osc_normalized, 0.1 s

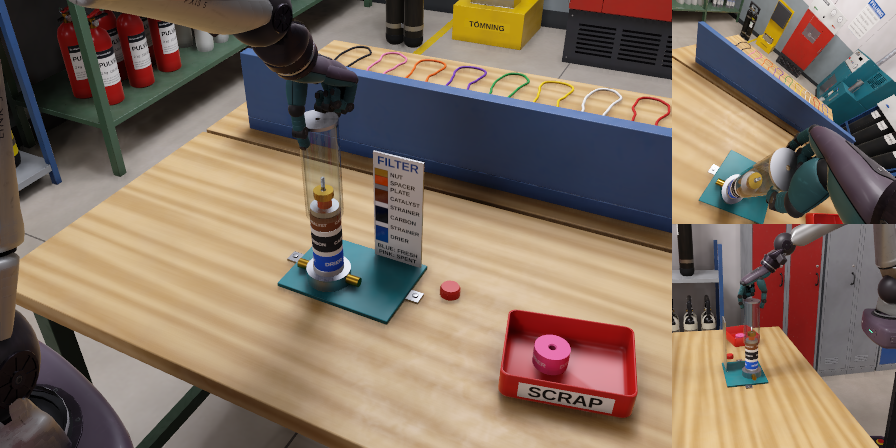R 603 111 280, 0 0 -100, 99 13 0, 35, tips 15 13 124, 14 80 125, 6 45 63, -10 42 56, -22 42 51. Base. Camera -23 -532 762, 58 57 -59, 68 -73 -5

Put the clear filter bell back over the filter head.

[-0.001, 0.000, -0.056, 0.000, 0.000, 0.000, 0.60, 0.000, 0.000, 0.000, 0.000, 0.000, 0.000, 0.000, 0.000, 0.000, 0.000, 0.000, 0.000, 0.000, 0.000, 0.000, 0.000, 0.000, 0.000]
